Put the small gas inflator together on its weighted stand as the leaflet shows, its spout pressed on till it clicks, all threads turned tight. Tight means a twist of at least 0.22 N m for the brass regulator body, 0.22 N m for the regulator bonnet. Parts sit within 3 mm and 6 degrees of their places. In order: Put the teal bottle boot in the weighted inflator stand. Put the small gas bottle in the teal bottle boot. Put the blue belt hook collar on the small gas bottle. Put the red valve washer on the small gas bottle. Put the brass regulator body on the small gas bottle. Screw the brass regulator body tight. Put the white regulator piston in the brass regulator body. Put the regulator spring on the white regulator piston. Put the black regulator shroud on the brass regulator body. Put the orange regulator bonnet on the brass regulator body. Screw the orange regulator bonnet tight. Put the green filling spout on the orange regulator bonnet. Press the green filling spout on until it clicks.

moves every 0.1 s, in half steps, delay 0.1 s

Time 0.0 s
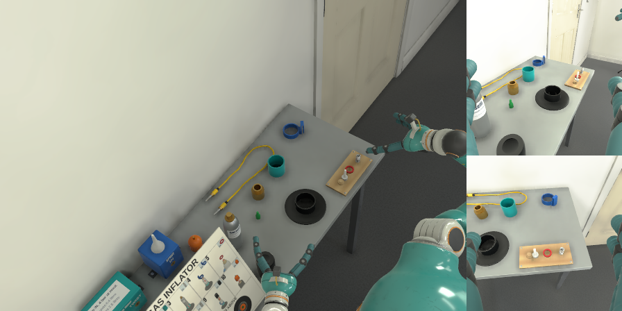C553 R575834511437550560568497574126t500425646i512574647m488574647e657864472 L494843427516506599599503484126t500575645i512426647m488426647e480905334

hold
R500494500 L500494500e489488491
R501480498e498486503 L501478498e476464475
R501462498502500501500e497472505 L501462498501500503500e471440464
R503450499e497460508 L501448498e472426465
R503442499e495450511 L500442500502500501500e475420472
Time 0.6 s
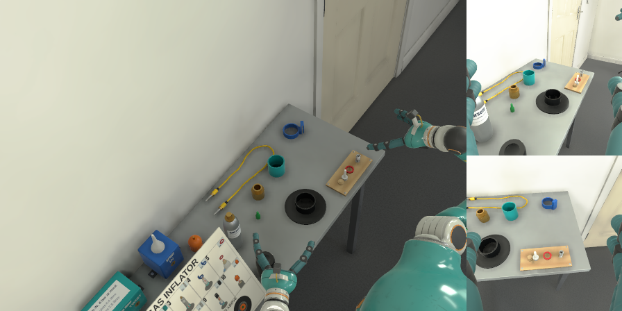C553 R576827510437549560568497574126t500425646i512574647m488574647e657858473 L494835426516506599599504484126t500575645i512426647m488426647e474893329

R501448498499500502500e496454509 L502446501e483428475
R500454500e500458504 L500454500e493436474
R502460501e501460503 L501460498e500440474
R500462500e500460504 L500462500e502440471
R500470500e499466502 L499474502498500499500e508442465
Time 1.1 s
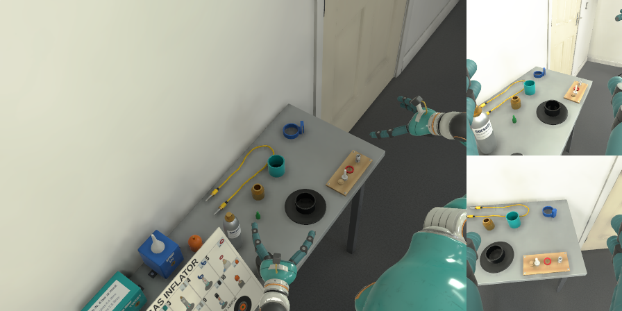C553 R576814510436549560567498574126t500425646i512574647m488574647e656846475 L494822426516506599599504484126t500575645i512426647m488426647e472875322

R496484502499500497500e501476498 L496490502e513454461
R496500502e501490498 L497504501499500497500e509478475
L497508501e501498491
Le496502502
hold
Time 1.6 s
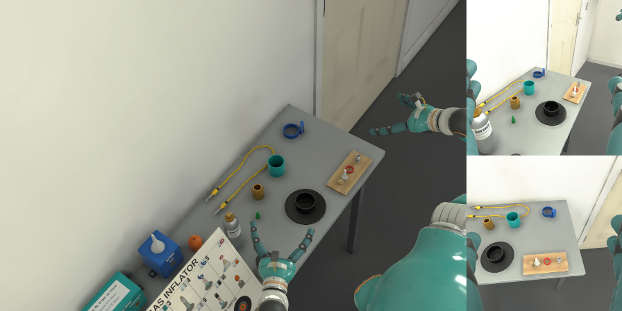C553 R575813511437550560567497574126t500425646i512574647m488574647e657843475 L494822427516506599599502484126t500575645i512426647m488426647e473870317

hold
B500499500
B502496498
B504491496
B507485495
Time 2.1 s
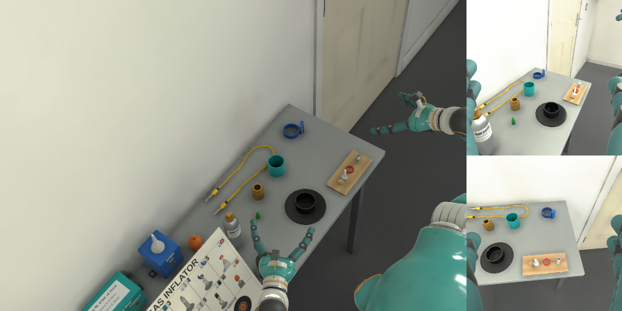C553 R576812512437550560568497573126t500425646i512574647m488574647e657843476 L494821429516506598599503483126t500575645i512426647m488426647e473869319

B509479493
B510475491
B511472490
B513469489
B514466488
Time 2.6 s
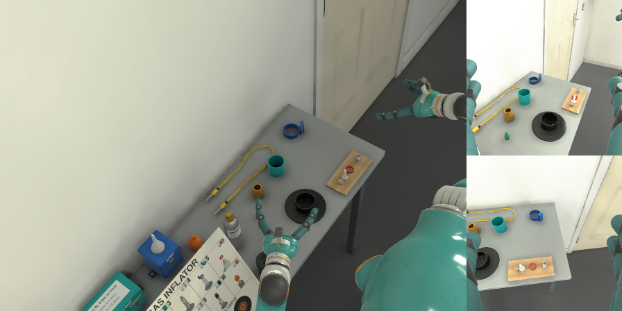C553 R583812527439550562570497571126t500425646i512574647m488574647e663843488 L499821446520506598598503480126t500575645i512426647m488426647e474869337

B515464487
B515463487
B515463487
B515464487
B515466487
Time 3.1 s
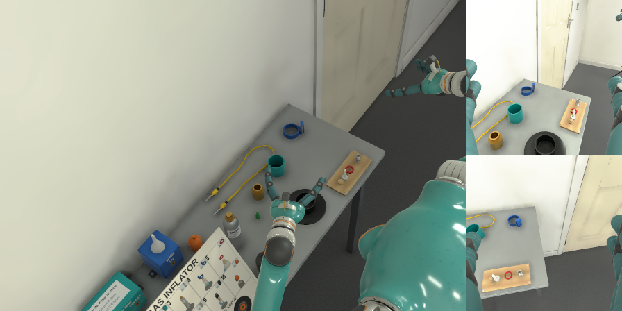C553 R595813548442550565574497568126t500425646i512574647m488574647e673843505 L506821472524506597597503475126t500575645i512426647m488426647e476869364

B514468488
B512471490
B510475491
B509479492
B507484494
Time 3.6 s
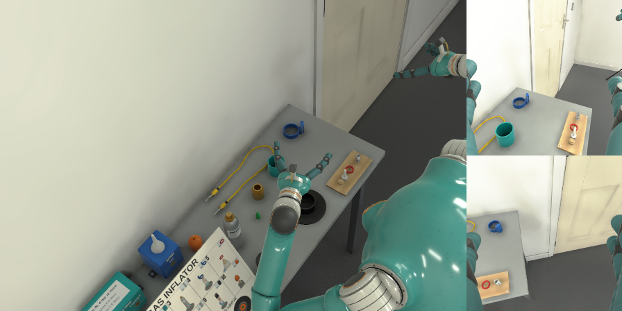C553 R604813562445550567576497565126t500425646i512574647m488574647e679843516 L512821489528506596596503472126t500575645i512426647m488426647e478869381

B505489496
B502494498
hold
hold
hold
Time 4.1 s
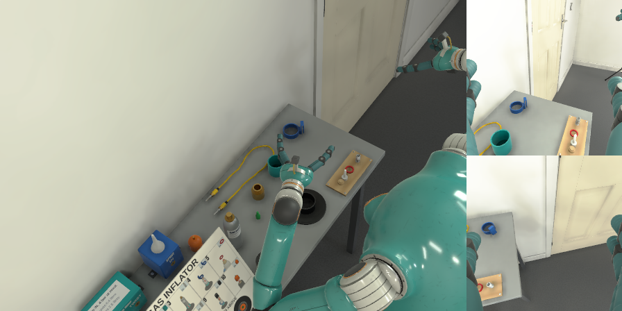C553 R606812566445550567577497564126t500425646i512574647m488574647e682843520 L514821494529506596596503471126t500575645i512426647m488426647e479869388

hold
hold
hold
hold
E502502
E519517
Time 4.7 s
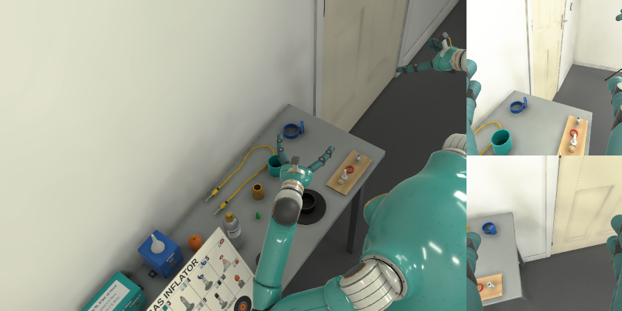C553 R606812566445550567577497564126t500425646i512574647m488574647e682843520 L514821494529506596596503471126t500575645i512426647m488426647e479869388

E549542
E581570
E603589
E604590
E585573
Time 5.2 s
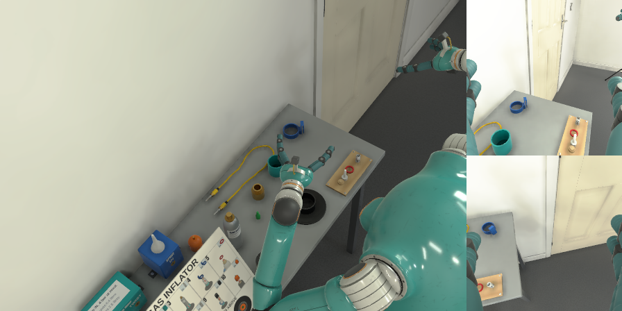C553 R606812566445550567577497564126t500425646i512574647m488574647e682843520 L514821494529506596596503471126t500575645i512426647m488426647e479869388

E552545
hold
hold
hold
hold
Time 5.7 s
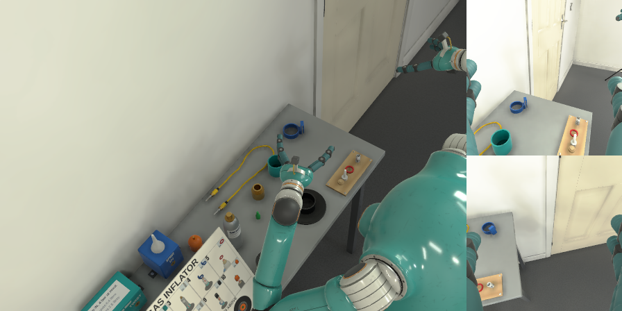C553 R606812566445550567577497564126t500425646i512574647m488574647e682843520 L514821494529506596596503471126t500575645i512426647m488426647e479869388

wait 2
L494524513487498498500t500494500i500506500m500506500
L486548530472494496500t500488500i500512500m500512500
L480570543459490495500t500488500i500512500m500512500
L475584551450488496500t500490500i500511500m500511500
L474592556447484498500t500493500i500511500m500511500
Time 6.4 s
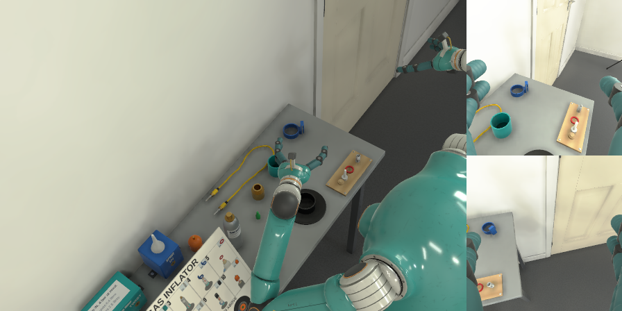C553 R606812566445550568577497564126t500425646i512574647m488574647e682843520 L511833501524527593597494476108t500563646i512438647m488438647e477865395

L474592556447480498500t500495500i500510500m500510500
L475594558447476498500t500495500i500504500m500504500
L475594558449474501500t500494500i500503500m500503500
L475596558450474503500t500496501i500506500m500506500e520474586
L474594556451472504500t500501500i500502500m500502500e529476588
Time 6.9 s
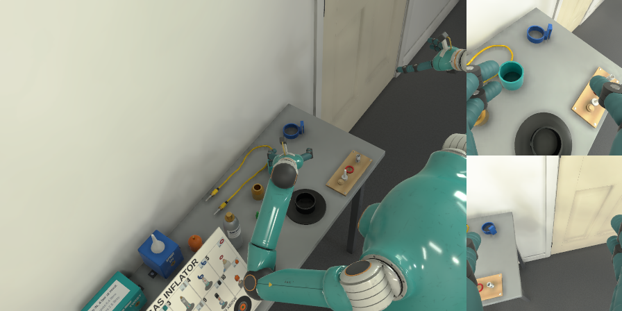C553 R606812566445550568577497564126t500425646i512574647m488574647e682843520 L503857515510564576599486499090t500555646i512448647m488448647e477858411

L475592555455470507500t500500499i500501500m500501500
L477586554459470509500t500486499i500510500m500510500
L482570544469474507500t500497500i500499500m500499500
L488550531478480506500t500501500
L492526514489490505500
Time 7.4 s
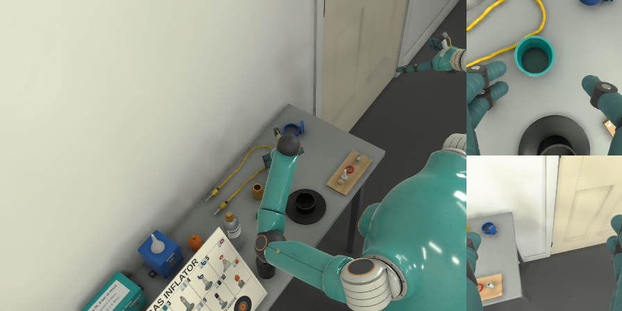C553 R606813566445550568577497564126t500425646i512574647m488574647e682843520 L496883530489589543595497530077t500548646i512454647m488454647e488850436

hold
L500500500500500500500
hold
L499502503t500495500i500503500m500503500
L494516509t500494500i500504500m500504500
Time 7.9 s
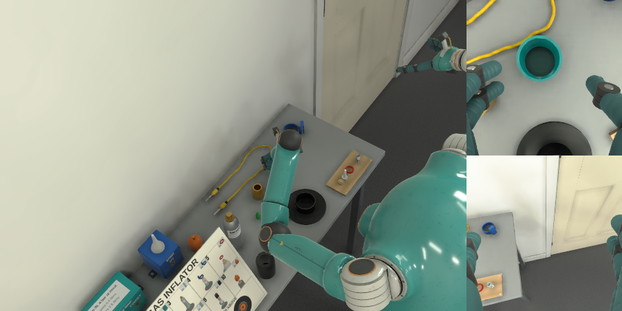C553 R606812566445550567577497564126t500425646i512574647m488574647e682843520 L495885531487591540594499533085t500552646i512450647m488450647e488849437

L488530515i500504500m500504500
L488540519501498502500i500504500m500504500
L491542520i500504500m500504500
L493538516500500500500t500499500i500504500m500504500
L496528512t500498500i500505500m500505500
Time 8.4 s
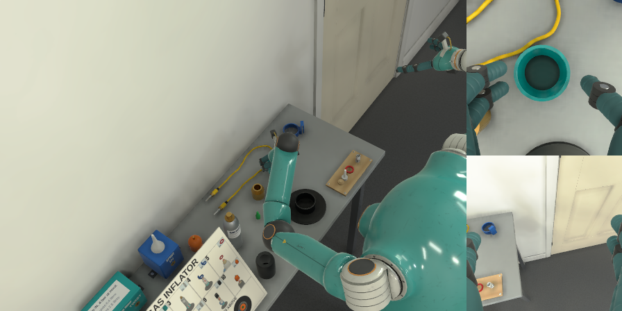C553 R606813566445550567577497564126t500425646i512574647m488574647e682843520 L492895535486591540594500534073t500546646i512456647m488456647e492851439

L497516507t500497500i500505500m500505500
Lt500496500i500505500m500505500
Lt500496500i500505500m500505500
Lt500496500i500505500m500505500
L500500500t500495500i500505500m500505500
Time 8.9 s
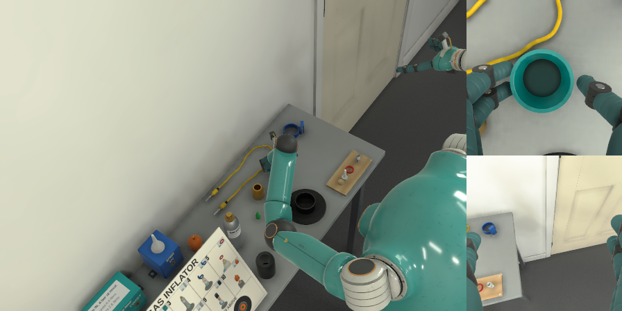C553 R606812566445550567577497564126t500425646i512574647m488574647e682843520 L492897536486590540594500533061t500541646i512463647m488463647e492851440

Lt500495500i500505500m500505500
Lt500495500i500505500m500505500
Lt500499500i500501500m500501500
Lt500496499i500503499m500503499
Lt500492499i500505499m500505499
Lt500490498i500507498m500507498
Li500507499m500507499
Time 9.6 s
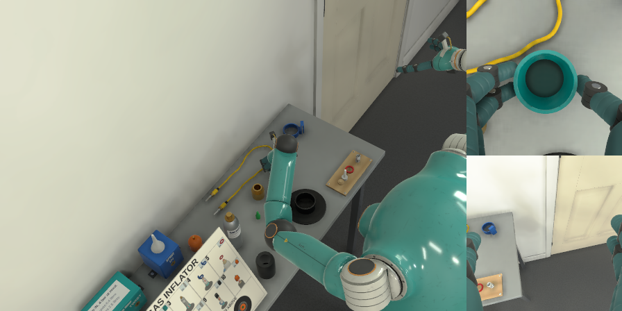C553 R606812566445550567577497564126t500425646i512574647m488574647e682843520 L492897536486590540594500534053t500537646i512467647m488467646e492851440

L500496500t500490499i500508499m500508499
L502480499e501498502
L501460494500502500500
L506454482500506500500
L509456469498510501500
L518452446497516499500
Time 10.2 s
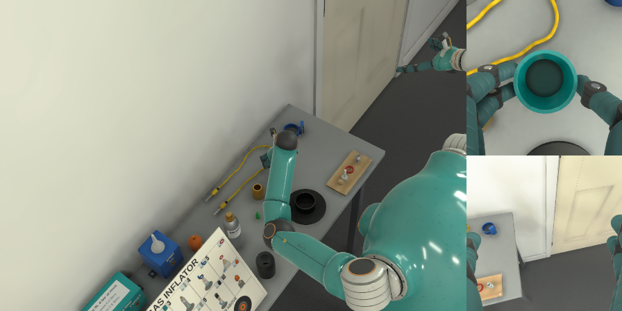C553 R606812566445550567577497564126t500425646i512574647m488574647e682843520 L493889534487590541595500531053t500537646i512467647m488467647e489850437

L524444429499520498500
L530444411499526498500
L533452402497530499500e462512439
L537472392497532499500
L538494390499530498500
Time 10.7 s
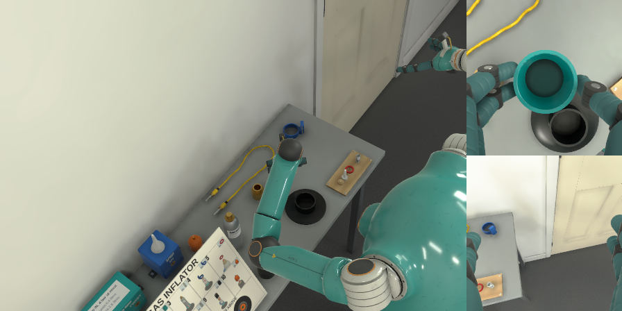C553 R606812566445549567577497564126t500425646i512574647m488574647e682843520 L501875512496591542600500509053t500537646i512467647m488467647e478852422

L536516391499530498500
L535530401499528498500
L529532421499522498500e494532429
L521524442501516497500e500526446
L512514469499510498500
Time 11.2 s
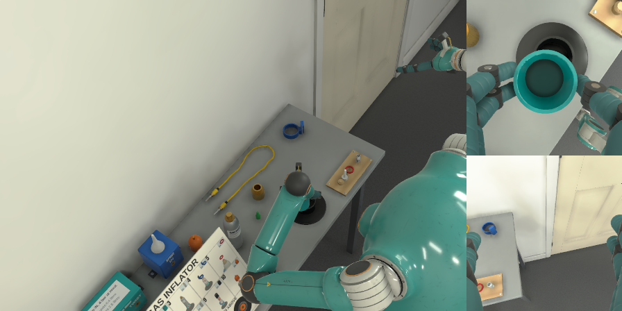C553 R606812566445549567577497564126t500425646i512574647m488574647e682843520 L510880486506591542599500485053t500537646i512467647m488467647e474860402

hold
L500500500500500500500
hold
hold
L502502518
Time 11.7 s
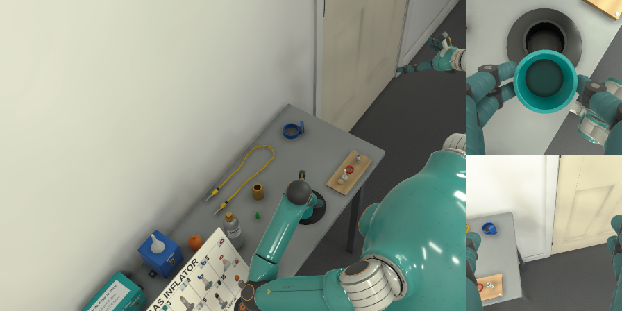C553 R606812566445550567577497564126t500425646i512574647m488574647e682843520 L511881483508591542598500482053t500537646i512467647m488467647e474860400

L506504536498500501500
L510506546
L510506546
L508508540
L506508532
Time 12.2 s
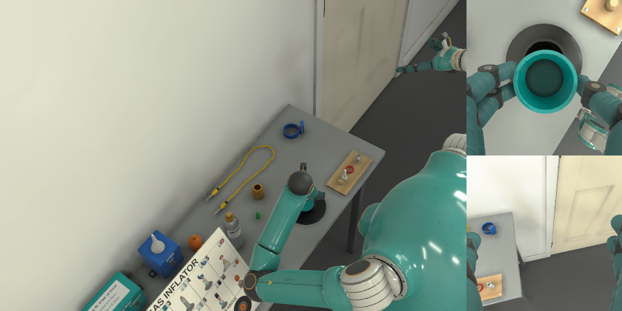C553 R606813566445550568577497564126t500425646i512574647m488574647e682843520 L513883493508591541598500482053t500537646i512467647m488467647e477859410

L503514520
L503520508
L501514502
hold
hold
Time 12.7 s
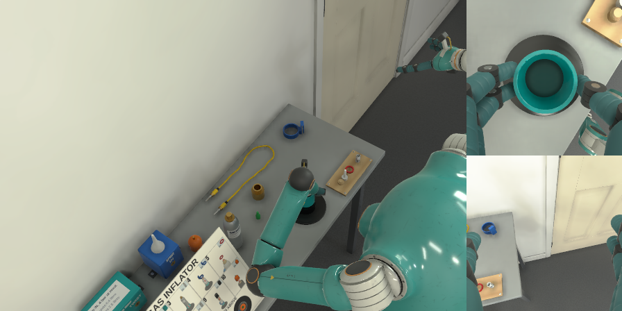C553 R606812566445550567577497564126t500425646i512574647m488574647e682843520 L513886497508591541598500482053t500537646i512467647m488467647e478860412

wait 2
L500502500
L500504500
L500508500498500501500
L500510500
L501512502
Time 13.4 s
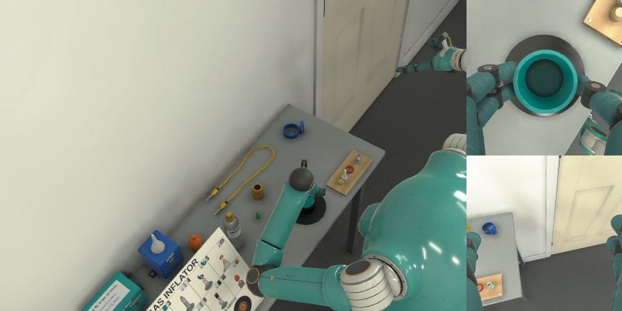C553 R606812566445550567577497564126t500425646i512574647m488574647e682843520 L513887497507591541598500482053t500537646i512467647m488467647e478861411

L502512499
L502512499
L500510500
L500510500
L500512500e506512494
